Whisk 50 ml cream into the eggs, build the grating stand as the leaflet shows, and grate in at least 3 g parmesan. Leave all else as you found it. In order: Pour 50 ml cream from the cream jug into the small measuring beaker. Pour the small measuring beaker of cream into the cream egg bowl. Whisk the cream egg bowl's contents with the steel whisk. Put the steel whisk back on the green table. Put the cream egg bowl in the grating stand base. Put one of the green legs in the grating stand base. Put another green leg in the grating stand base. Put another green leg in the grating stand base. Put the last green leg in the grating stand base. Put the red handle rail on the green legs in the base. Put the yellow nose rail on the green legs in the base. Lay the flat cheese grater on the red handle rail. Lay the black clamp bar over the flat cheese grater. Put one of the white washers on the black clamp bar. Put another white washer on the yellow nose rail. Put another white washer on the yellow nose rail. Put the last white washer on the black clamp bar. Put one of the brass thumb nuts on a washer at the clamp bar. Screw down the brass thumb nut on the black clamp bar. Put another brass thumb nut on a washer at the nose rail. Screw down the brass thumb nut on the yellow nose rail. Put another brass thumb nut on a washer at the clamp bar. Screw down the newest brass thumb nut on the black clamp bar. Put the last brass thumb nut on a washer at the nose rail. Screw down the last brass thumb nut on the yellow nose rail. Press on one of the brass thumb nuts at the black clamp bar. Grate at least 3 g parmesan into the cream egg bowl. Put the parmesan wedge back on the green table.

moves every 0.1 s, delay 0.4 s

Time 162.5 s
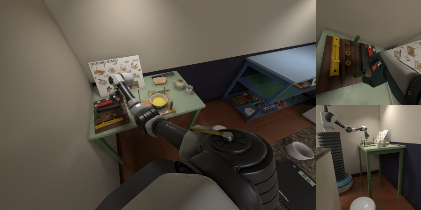C549 R428646384500600500402500519032t515523624i524571625m507570625r490540566l478539559e491599313 E464549

hold
hold
hold
Rt500505500i500497500m500496500
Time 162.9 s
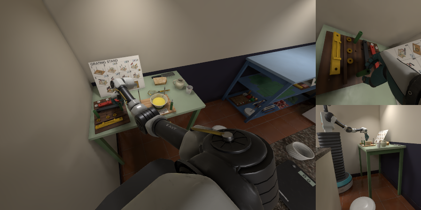C549 R427652384500600500402500519032t515523624i524571625m507570625r490540566l478539559e491599313 E464549

hold
Rt500505500i500497500m500496500
Rt500505500i500497500m500496500
Rt500504500i500497500m500496500
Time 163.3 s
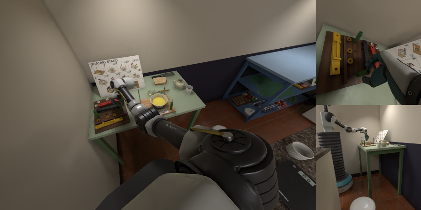C549 R427651384500600500402500519031t515524624i524570625m507570625r490540566l478539559e491599313 E464549

Rt500504500i500496500m500495500
Rt500505500m500495500
Ri500496500m500495500
Rt500500499m500501500
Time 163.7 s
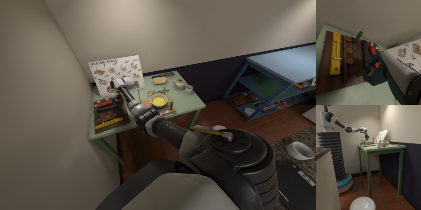C549 R427651384500600500402500519019t515531625i524566625m507564625r490540566l478539559e491599313 E464549

Rt500499499i500496500
Ri500498500
Rt501510497i499498499m499494498
Rt502517495i499496498m499491497r500500497l501500497
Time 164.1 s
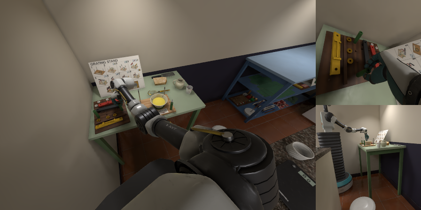C549 R427651384500600500402500519014t515532625i524562625m507561626r490540566l478539559e491599313 E464549

Rt501515496
Rt501515496i499494498m500492497r500500497
Rt500514496r500500497l501501497
hold
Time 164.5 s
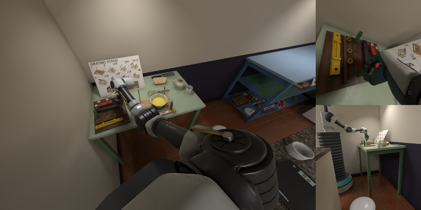C549 R427652384500600500402500519012t516534624i524561625m506561625r490540565l479539559e491599313 E464549

Rt500515495m500491496r500500497
Ri499493498r500500497l500500498
Rl500500498
R500493499t500516495m499490496r500501498l500500498
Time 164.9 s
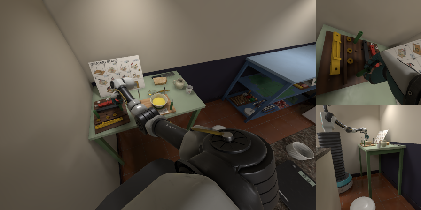C549 R427651384500600500402500519011t516535624i524561625m506561625r490540561l479540555e491599313 E464549

R500482499t500516494l500501499
R506471499500502500500t500517494r499501499l500501499
R518465498501504499500i498493498r499501499
R533465499502507497500t500517494m500489496l500501499
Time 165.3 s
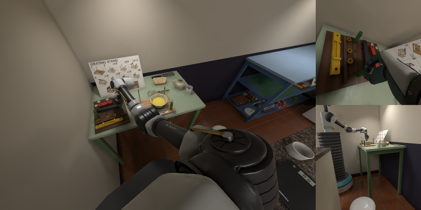C549 R427651384500600500402500519011t516535624i524560625m506561625r491540558l479540552e491599313 E464549

R547467502503509496500t501519493i498491497m500488495r500501499
R555471506503511495500r500501499
R558476508503513495500r500502499
R558478511503514496500t500519493
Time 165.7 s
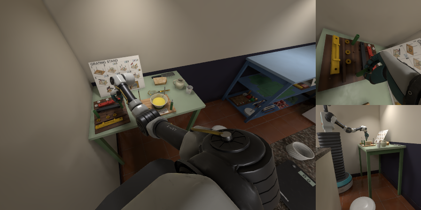C549 R433640384501600502403501523010t515536624i524561625m506561625r490541557l479541551e494604311 E464549

R558479513503515496500
R558479515502514497500
R558479517502514498500
R557479520502512499500
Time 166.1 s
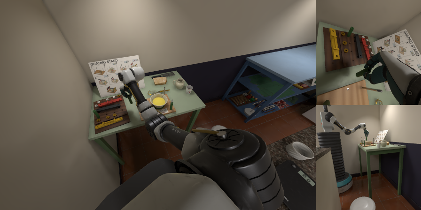C549 R451632386507600505407504536010t515535624i524560625m506561626r490542556l478542551e501609311 E464549

R556480522501510500500
R554479525500508501500
R554479528499506502500
R552480531499505503500
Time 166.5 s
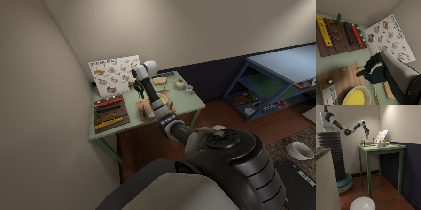C549 R476624394511599506416506554010t515535624i524560625m506561626r490543556l478542551e519612316 E464549

R551481534499503505500
R547486536498502506500
R542492537497501506500
R532503531497502505500
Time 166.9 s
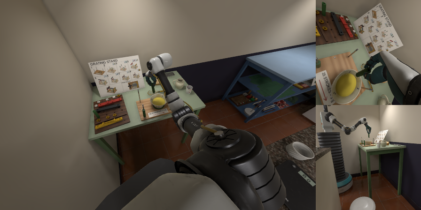C549 R496617405509599505421504561010t515535624i524560625m506561626r490543556l478542551e536606324 E464549

R520514522498503503500
R510517511500504501500
R503510503
R501502499501501500500
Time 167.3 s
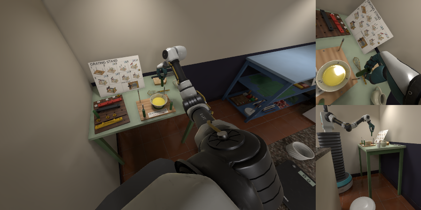C549 R511614418502600501423501563010t515535624i524560625m506561626r490543556l478542551e544594331 E464549

hold
R500498498
Rt500518494m499487494
R501501497503500502500
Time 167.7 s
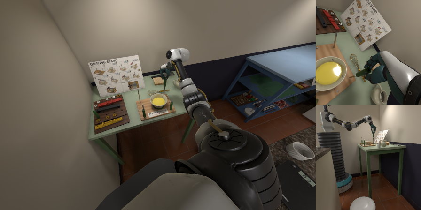C549 R514619421500600500425500566010t515535624i524560625m506561626r490543556l478542551e544594331 E464549

R501504495506500503500
R502504495505500503500
R501500496
hold
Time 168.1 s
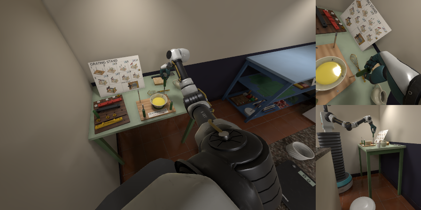C549 R514619422500600501425499566010t515535624i524560625m506560625r490543556l478542551e545594331 E464549

hold
hold
hold
R500498498
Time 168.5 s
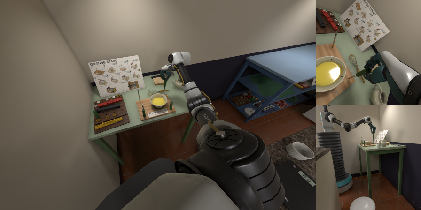C549 R515621421497600506425494566010t515535624i523560625m505560625r490543556l478542551e549597329 E464549

R500500498
R500503497
R499504497
R499502497
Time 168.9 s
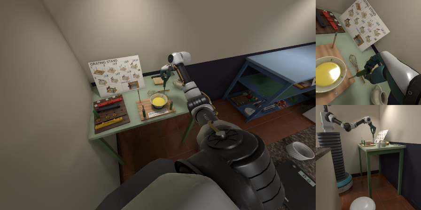C549 R515621421497600505425494566010t515535624i523560625m505560625r490543556l478542551e549597329 E464549

hold
hold
R500498499
hold
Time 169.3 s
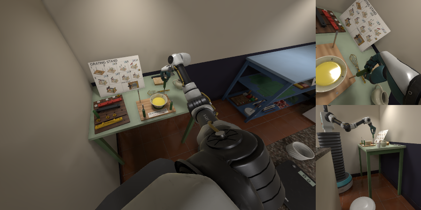C549 R515623421497600505425494566010t515535624i523560625m505560625r490543556l478542551e550597328 E464549

Rt499519493i499493497m500488494
R500507498t502521491m500490495
R500524498
R500539498
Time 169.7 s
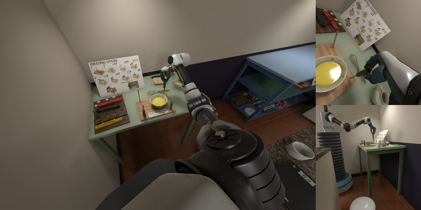C549 R515623421497600505425494566010t515535624i523560625m505560625r490543556l478542551e550598328 E464549

R500545498
R500542498
R500536498
R500528498
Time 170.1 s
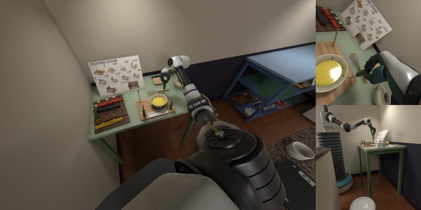C549 R515628421497600505425494566010t515536624i524561625m506561625r490543556l478542551e550599328 E464549

R500522498
R499515498
hold
hold
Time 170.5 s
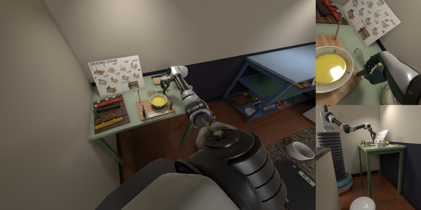C549 R515645421497600505425494566010t516536623i524561625m506561625r490543556l478542551e547603325 E464549

hold
hold
Rt501510497i499496499m500494498
Rt500501500i500499500m500499500
